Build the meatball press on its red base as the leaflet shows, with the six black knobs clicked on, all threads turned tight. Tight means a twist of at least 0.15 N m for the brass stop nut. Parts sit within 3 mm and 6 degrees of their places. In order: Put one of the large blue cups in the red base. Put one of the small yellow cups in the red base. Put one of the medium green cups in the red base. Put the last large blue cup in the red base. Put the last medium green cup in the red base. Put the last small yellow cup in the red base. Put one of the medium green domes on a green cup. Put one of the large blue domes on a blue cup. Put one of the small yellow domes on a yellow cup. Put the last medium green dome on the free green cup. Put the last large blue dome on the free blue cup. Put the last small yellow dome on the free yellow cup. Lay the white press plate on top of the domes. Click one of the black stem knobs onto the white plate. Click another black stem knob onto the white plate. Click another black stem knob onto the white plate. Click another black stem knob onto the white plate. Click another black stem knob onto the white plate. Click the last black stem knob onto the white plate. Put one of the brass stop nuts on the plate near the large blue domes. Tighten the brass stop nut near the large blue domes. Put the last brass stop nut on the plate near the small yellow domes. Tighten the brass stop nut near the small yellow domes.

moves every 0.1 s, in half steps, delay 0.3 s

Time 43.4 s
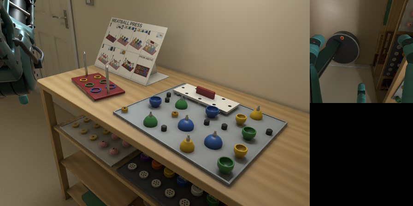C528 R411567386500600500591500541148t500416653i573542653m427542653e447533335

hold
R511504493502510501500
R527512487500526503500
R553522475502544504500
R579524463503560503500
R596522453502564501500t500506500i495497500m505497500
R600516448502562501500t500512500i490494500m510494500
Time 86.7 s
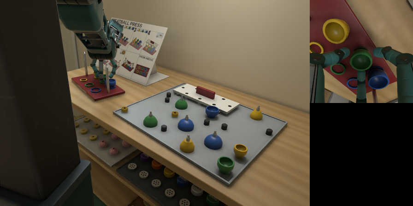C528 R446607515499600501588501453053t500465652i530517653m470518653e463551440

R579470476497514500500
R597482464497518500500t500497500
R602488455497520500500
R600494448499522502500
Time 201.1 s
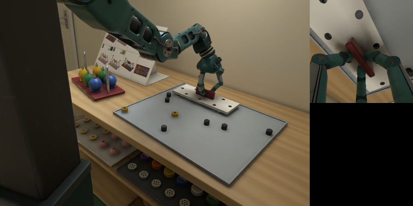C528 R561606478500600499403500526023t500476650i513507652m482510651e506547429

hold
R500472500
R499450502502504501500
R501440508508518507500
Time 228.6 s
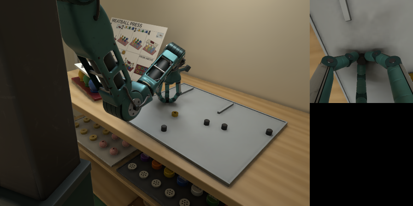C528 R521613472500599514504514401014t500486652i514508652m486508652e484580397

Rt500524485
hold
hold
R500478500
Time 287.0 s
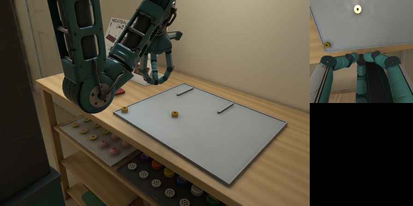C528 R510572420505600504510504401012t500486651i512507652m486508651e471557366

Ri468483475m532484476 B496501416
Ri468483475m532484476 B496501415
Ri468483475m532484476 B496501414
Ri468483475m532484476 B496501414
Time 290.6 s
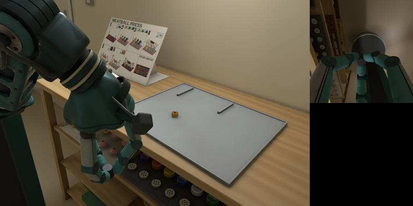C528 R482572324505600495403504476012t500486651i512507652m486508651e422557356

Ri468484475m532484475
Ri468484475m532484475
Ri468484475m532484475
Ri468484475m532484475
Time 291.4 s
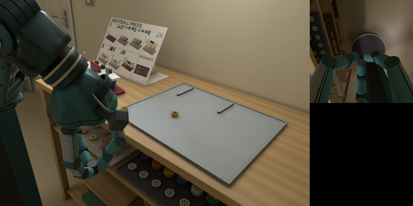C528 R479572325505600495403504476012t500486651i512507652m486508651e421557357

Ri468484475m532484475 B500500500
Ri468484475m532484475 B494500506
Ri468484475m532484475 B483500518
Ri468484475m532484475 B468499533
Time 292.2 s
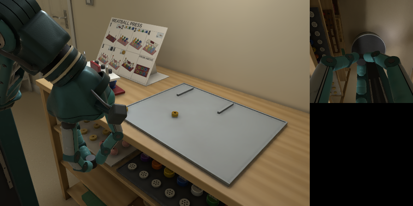C528 R476572334505600496405503470012t500486651i512507652m486508651e412557365

Ri468484475m532484475 B438496564
Ri468484475m532484475 B444497558
Ri468484475m532484475 B453498548
Ri468484475m532484475 B465499536
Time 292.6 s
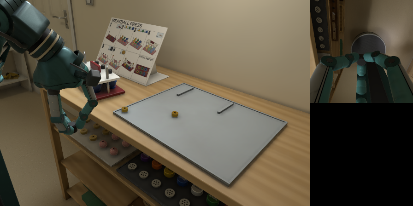C528 R457572361506600496412504453012t500486651i512507652m486508651e389557378

Ri468484475m532484475 B478499523
Ri468484475m532484475
R508502497i468484475m532484475
Ri468484475m532484475
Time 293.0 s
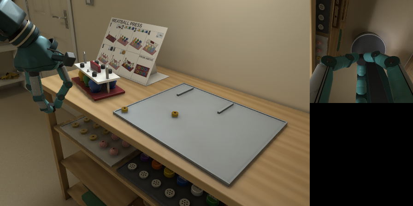C528 R441571377507600497419504442012t500486651i512507652m486508651e375557384

Ri468484475m532484475
Ri468484475m532484475
Ri468484475m532484475
R497500500i468484475m532484475
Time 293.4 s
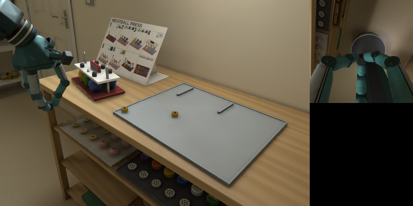C528 R441572377506600497419504441012t500486651i512507652m486508651e375557384

Ri468484475m532484475
Ri468484475m532485475
Ri468484475m532485475
Ri468484475m532485475
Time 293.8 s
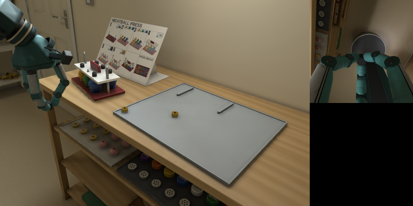C528 R440572377507600497419504441012t500486651i512507652m486508651e374557384

R498500517500496500500i468484475m532485475
R497504540500490500500i468484475m532485475
R497508568500482500500i468484475m532485475
R496510594500476500500i468484475m532485476
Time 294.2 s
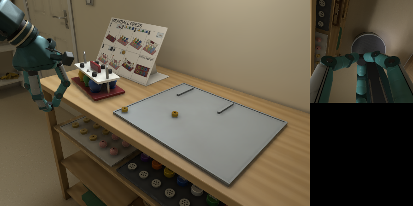C528 R441572377506600498419504441012t500486651i512507652m486508651e374557384

R494508608500474500500i468484475m532485476
R491508611500474500500i468484475m532485475
R490508610503474500500i468485475m532485475
R490506610503472500500i468485475m532485475
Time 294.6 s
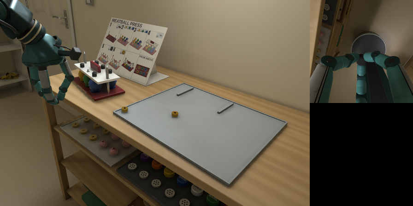C528 R440573393506600498428503430012t500486651i512507652m486508651e372557385

R490506610501472498500i468485475m532485476
R490506610501474498500i468485475m532485476
R490504610503474500500i468485475m532485476
R490504610503474500500i468485475m532485475
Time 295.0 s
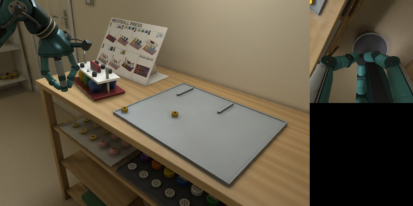C528 R438575416507600499443503418012t500486651i512507652m486508651e374557386

R490504610503474500500i468485475m532485475
R490506610503474500500i468485475m532485476
R491506611503474500500i468485475m532485476
R490504610501472498500i468485475m532485476
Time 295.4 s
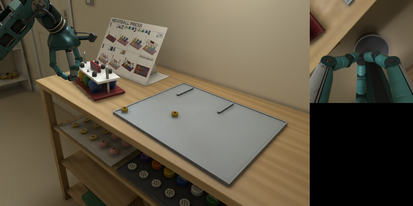C528 R436576440508600500460503408012t500486651i512507652m486508651e381556392

R490504610501472498500i468485475m532485475
R490506610503474500500i468485475m532485475
R491508611503474500500i468485475m532485476
R491508611503474500500i468485475m532485476
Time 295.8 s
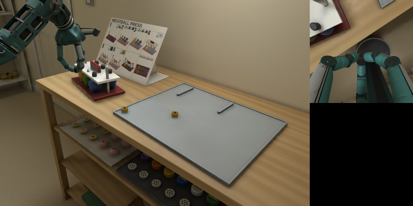C528 R433577463508600501479503402012t500486651i512507652m486508651e388553404

R491510608503474500500i468485475m532485476
R491512603503474500500i468485475m532485475
R493518579503480500500i468485475m532485475
R497524550503488500500i468485475m532485476
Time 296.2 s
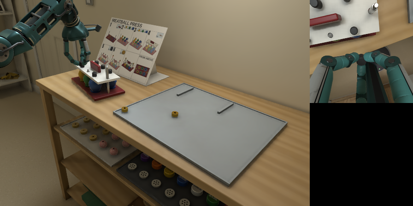C528 R431579486508600503497504400012t500486651i512507652m486508651e393547418

R499520523i468485475m532485476
R502508507i468485475m532485476
Ri468485475m532485476
Ri468485475m532485476
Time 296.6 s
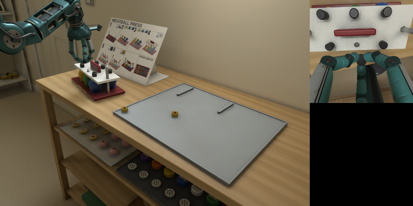C528 R429584501507600505510504401012t500486651i512507652m486508651e395543425

Ri468485475m532485476
R500506503i468485475m532485476
R503512505i467485475m532485476
R503516508i467485475m532485476
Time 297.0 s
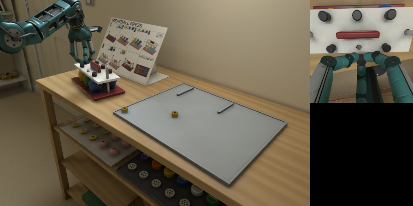C528 R430584501507600505510505401012t500486651i512507652m486508651e395543425

R505518510i467485475m532485476
R503518508i467485475m533485476
R503518508i467485475m533485476
R503516505i467485475m533485476
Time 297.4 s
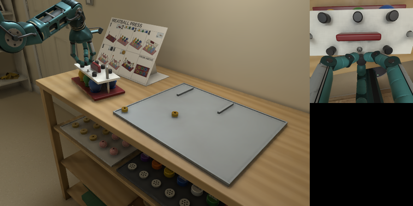C528 R430587502507600505510505401012t500486651i512507652m486508651e395543426

R500512503i467485475m533485475
R500510500i467485475m533485475
R500512500i467485475m533485476
R501512498i467485475m533485476
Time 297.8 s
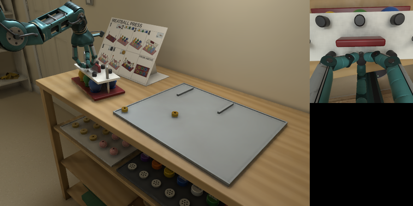C528 R431590504507600505510505401012t500486651i512507652m486508651e396542426

R500510500i467485475m533485476
R500508500i467485475m533485476
R500504500498498499500i467485475m533485476
Ri467485475m533485476
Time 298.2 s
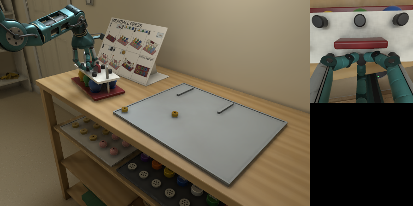C528 R431593504507600505510505401012t500486651i512507652m486508651e396542426

Ri467485475m533485476
Ri467485475m533485476
R500502500i467485475m533485476
R500508500i467485475m533485476
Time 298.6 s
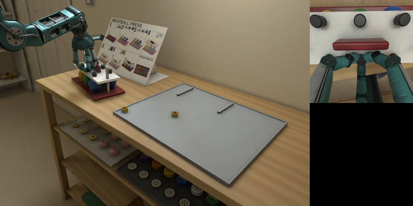C528 R431594504508600505511504401012t500486651i512507652m486508651e396542426

R500512500i467485475m533485476
R500516500i467485475m533485476
R500520500i467485475m533485476
R500526500i468485476m533485476
Ri468485476m533485476
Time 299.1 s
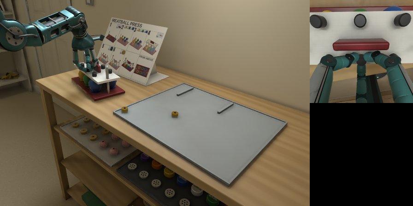C528 R431594504508600505511505401012t500486651i512507651m486508651e396542427

R498524499
R498516499
R498508499
R498500499
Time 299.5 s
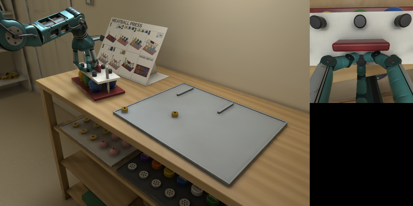C528 R431594504509599506511505401012t500486651i512507651m486508651e396542427

R501492498
R501492498
R500492500
hold
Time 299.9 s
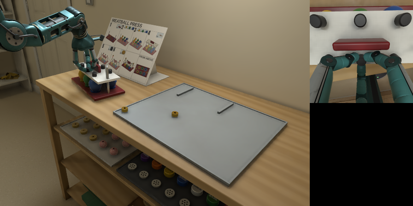C528 R431594504508600505511504401012t500486651i512507651m486508651e396542426

hold
hold
R500502500i469482475m530482477
R500506500t500519489i475486483m524486484
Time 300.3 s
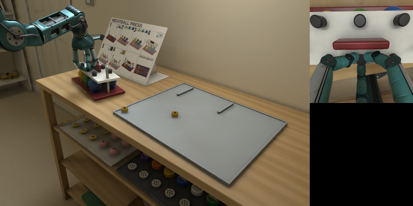C528 R431593504508600505511504401012t500486651i512507651m486508651e396542426

Rt500507497i491495496m509495496
Rt500499500i501500500m500500501
Rt500499500m499500500
Rt500499499i501501499m499501499
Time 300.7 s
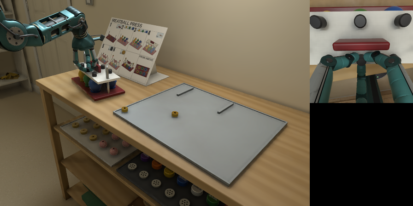C528 R431594504508600505511504401013t500485652i512507652m486508652e396542426

Rt500499499i501501499m499501499
Rt500498500i502501500m498501500
Rt500498500i502501500m498501500
R498496499
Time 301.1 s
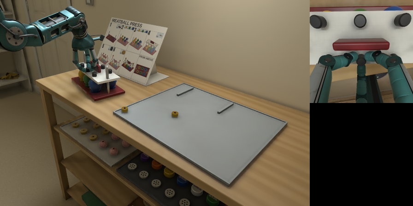C528 R431594504508600505511504401018t500483651i514508651m484509652e396542426

R500476500t500498500i502501500
R501454498t500498501i502501501
R506446487500502500500t500498501i502501501m500500501
R513452472500504500500t500496501i504502501m497502501
R527462447500508503500t500495500i505503500m496502500
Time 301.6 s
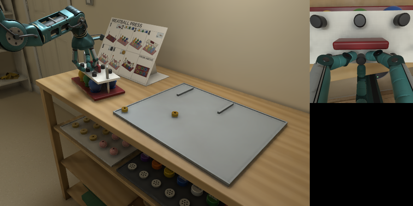C528 R431591504508600505511504401023t500480652i517510652m482510652e396542427

R540470426499510504500
R547482411499510504500m498501500
R551490410497512503500
R554498409497512503500
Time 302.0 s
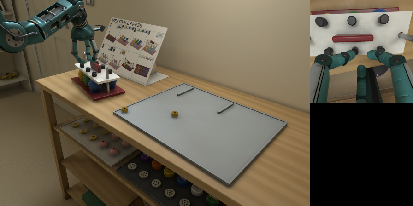C528 R435581496507600505507505400032t500476652i521512652m479512652e397544422

R556506413497512503500
R562516419497514503500
R567524425497514503500
R570534431497514503500
